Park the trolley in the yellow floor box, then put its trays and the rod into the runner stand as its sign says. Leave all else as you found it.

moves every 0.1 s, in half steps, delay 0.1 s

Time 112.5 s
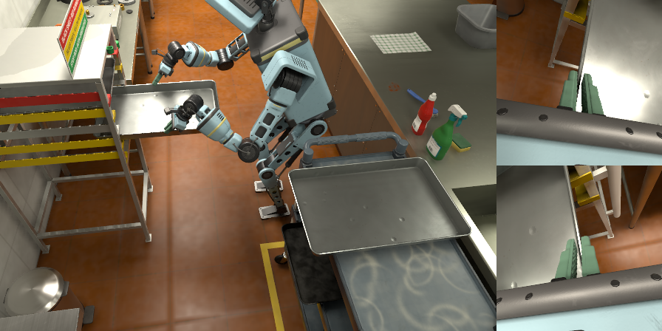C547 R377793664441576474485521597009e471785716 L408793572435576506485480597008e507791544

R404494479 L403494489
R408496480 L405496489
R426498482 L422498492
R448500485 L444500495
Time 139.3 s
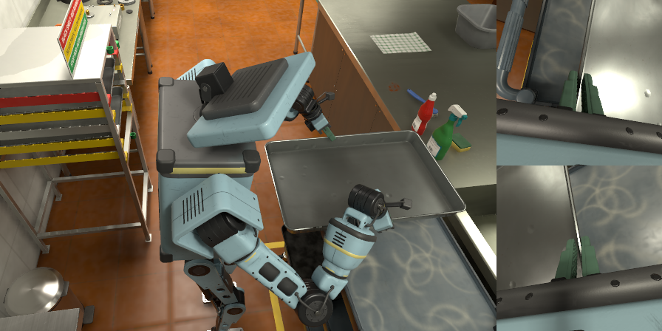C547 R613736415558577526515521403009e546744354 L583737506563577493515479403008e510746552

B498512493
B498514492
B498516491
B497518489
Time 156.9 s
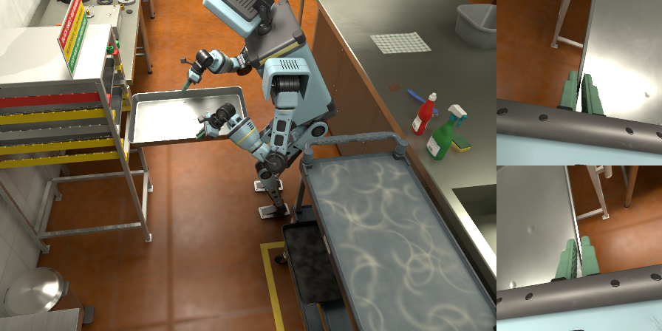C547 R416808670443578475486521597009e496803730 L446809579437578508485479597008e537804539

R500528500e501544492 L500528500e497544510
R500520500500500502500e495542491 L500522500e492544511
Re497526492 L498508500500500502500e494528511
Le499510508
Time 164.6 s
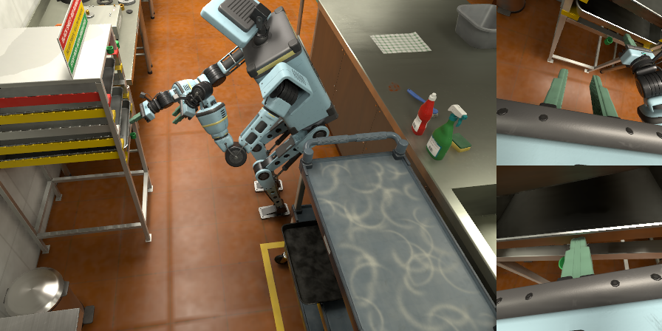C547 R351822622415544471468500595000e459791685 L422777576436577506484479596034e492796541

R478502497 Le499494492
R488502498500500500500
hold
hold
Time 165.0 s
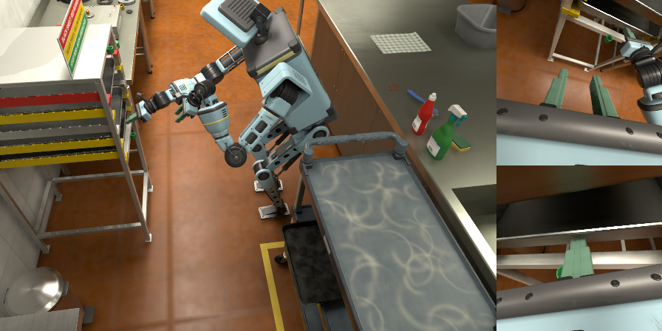C547 R347822622415544471467500594000e457786680 L424776576437577506484479596034e492794538

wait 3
R500502500
hold
R500502500
hold
hold
R527500506
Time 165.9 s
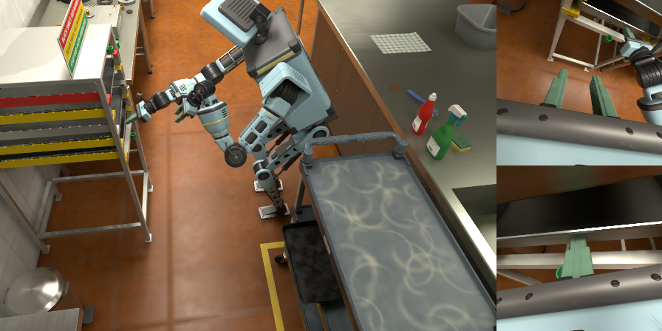C547 R347822622415544471467500594000e457786680 L424776576437577507484479596034e491794538

R557500510
R571498515500500500510
R575482526499502496506
R578470537497502492503e533542569
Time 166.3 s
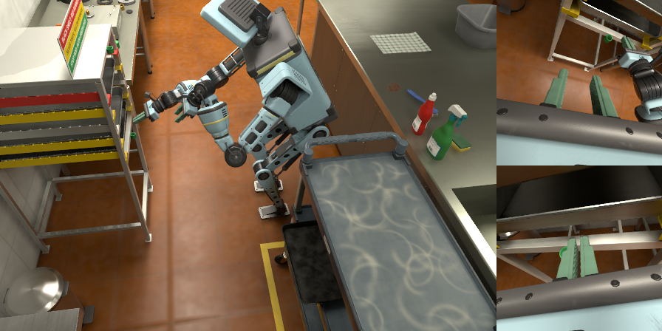C547 R359822624415544471467500595009e463796688 L424776576437577507484479596034e491794538

R575456546498504488500
R567446555498504484507
R565438561497504479500
R562434563495504479506
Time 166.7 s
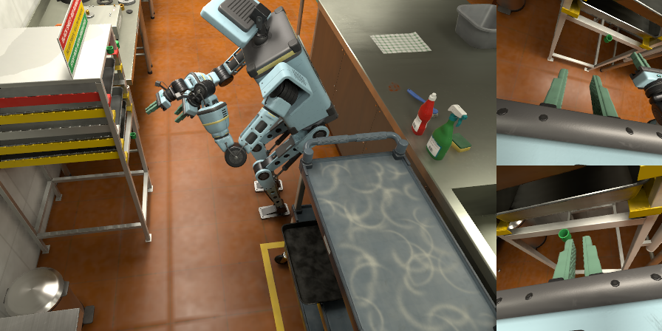C547 R375812635419552472470505595013e469803703 L424776576437577507484479596034e492794538

R564432563497506479500
R564432565497506479505e496490544
R564432565497504479500e491486541
R564432565497504479505e490484533
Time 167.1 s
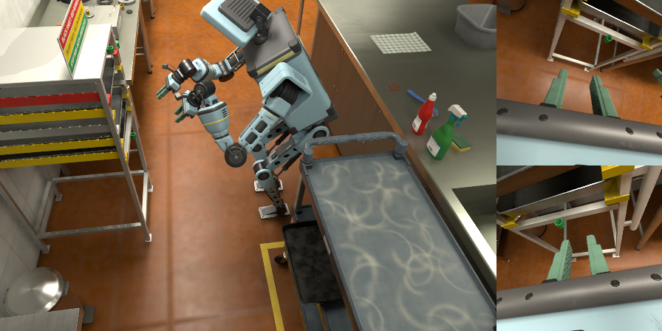C547 R389797648427563473475512596023e470803713 L424776576437577507484479596034e492794538

R564432563497506477500e486482526
R564430563497506477506
R564430563497506479500e476466531
R561436560496506481500e471452551
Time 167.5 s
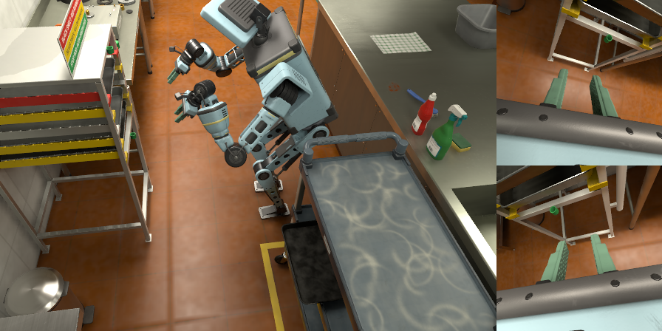C547 R403783662437573474481518597034e467799720 L424776576437577507484479596034e491794538

R537458539498504488500e477462539
R512484514
R500498502500500498500
hold
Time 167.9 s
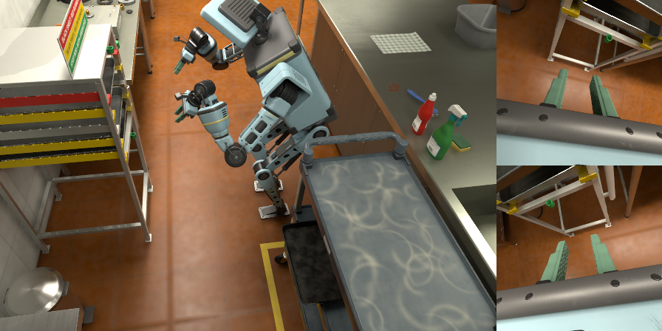C547 R410776668441577474485521597034e463793727 L424776576437577506484479596034e491794538

R500498500
R500492500e500492498 L500492502e500494502
R500482500e501484496 L500480500e501484504
R500468500e503472496 L500468500e501472506
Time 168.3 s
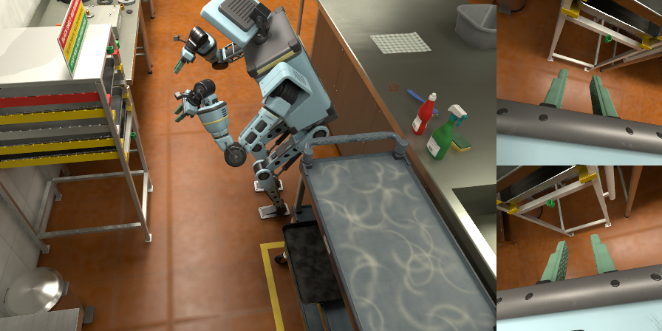C547 R410774668441577474485521597034e463792727 L424774577437577507484479596034e491793539

R500458500e503462496 L500460500500500502500e503464504
R500448500e501454494 L500448500e499454504
R500444500500500502500e499450494 L500444500e497450506
R500450498e503454496 L500450500e499452504
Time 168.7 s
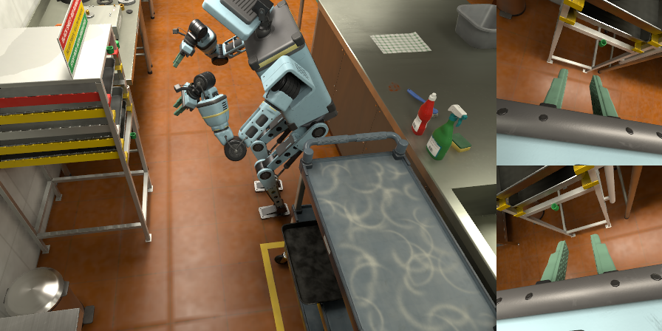C547 R410764668441577474485521597034e463784725 L424764577436577506485479597034e491785540

R500456500e504456499 L500456500e506456503
R500456500e506454499 L500456500e508456503
R500454500e508452501 L500454500500500502500e508452503
R500454500e508452501 L500454500e510452501
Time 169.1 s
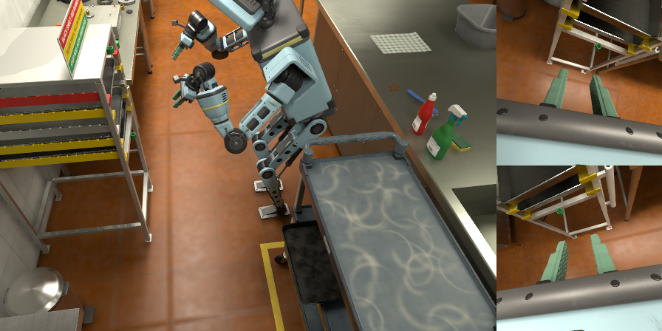C547 R410754668440576474485521597034e464774725 L424754577436577506484479596034e491775541

R500458500e512454502 L500458500e512454502
R500456500500500502500e514452502 L500458500e514452502
R500456500e516452502 L502456500e516450502
R500454500e516450502 L502454500e516448502
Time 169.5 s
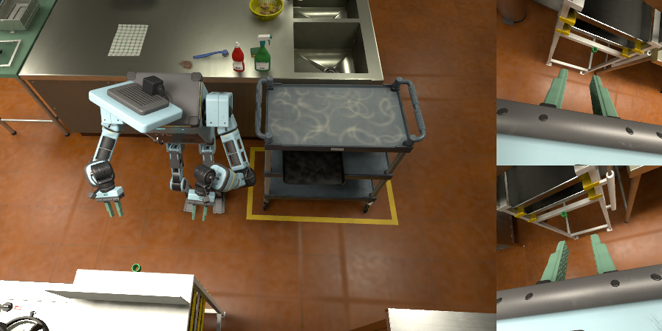C560 R337850387514576436402521504034e292869453 L429850383481576438402479504034e478870444

R500456502e503448518 L500456500e499448518
R500458502e501448522 L500458500e499448522
R500460500e504448524 L500460500e500450524
R500466500e504450524 L500466502e500452526
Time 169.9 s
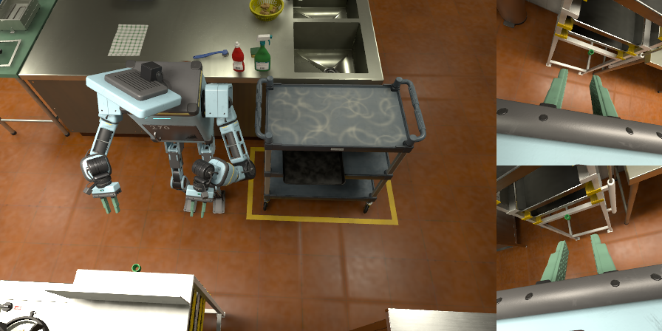C560 R336840387514575436402521504034e293858457 L429840383481576438402479504034e478859448

R502474500502500500500e506454528 L500474500e500456530
R500490500504500500500e506464532 L500488500502500500500e498464532
R500504500504500500500e505484522 L500504498504500500500e497482522
R500512500 L500512498
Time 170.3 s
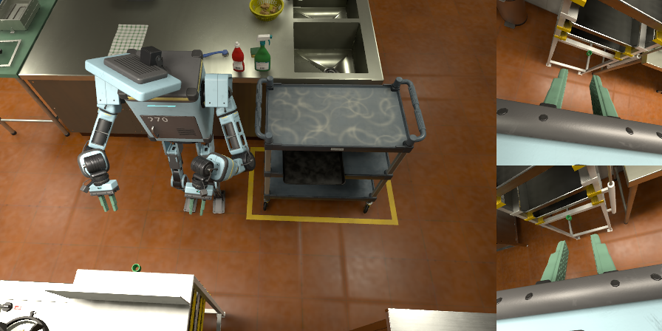C560 R336835387514576437402521504034e294848463 L429835383481577438402479504034e477849454

hold
hold
R500490500
L500496502
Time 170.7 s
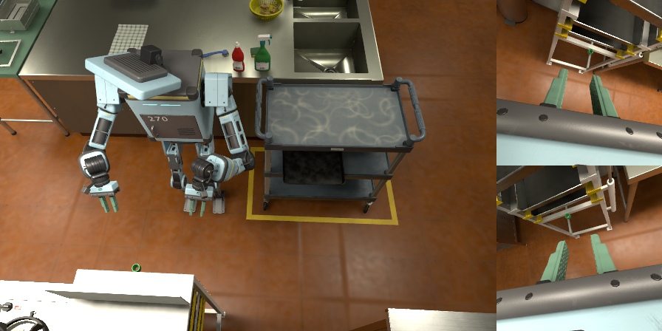C560 R336837387514577438402521504034e294848464 L429837383481577440402479503034e477849455

B500500502
B502500508
B504499517
B506499526
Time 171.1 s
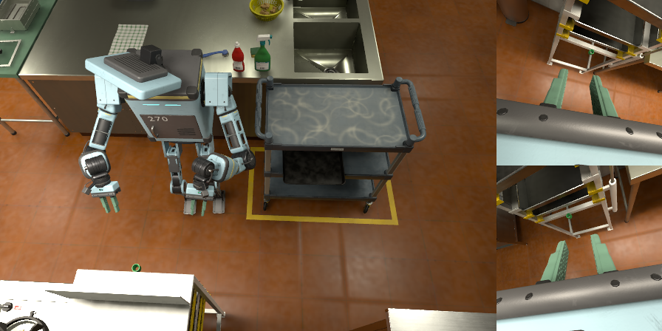C560 R338837386515577438402521503034e294848463 L431837383482577439402479502034e478849456

B507499534
B509499541
B510499548
B512498555
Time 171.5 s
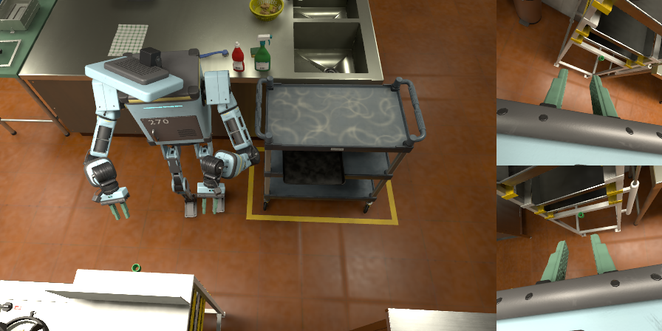C560 R353837377521577440402521492034e300848451 L445837385489577438403479491034e483849462

B514498562
B515498567
B516499572
R502498500 B516499574
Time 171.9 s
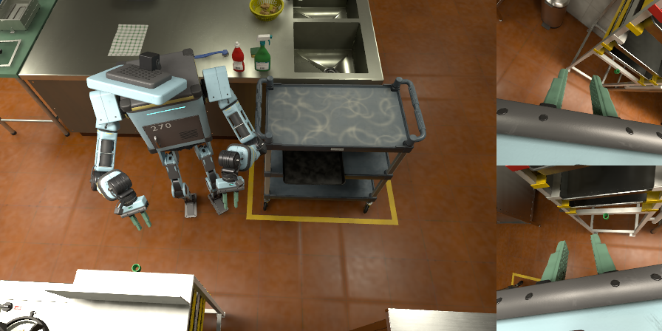C560 R380837367532577445406521474034e313848430 L469837392501577437406479473034e491849474

B517498578
B517498581
B518498583
B518498583
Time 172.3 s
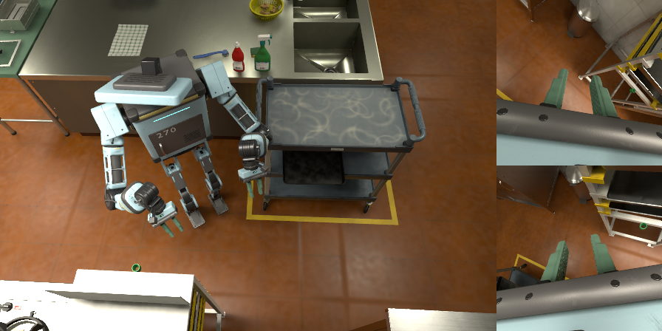C560 R416837361545577454415521452034e336848407 L497837407516577439415479451034e498849491

B518498582
B518498580
B518498580
B517499576
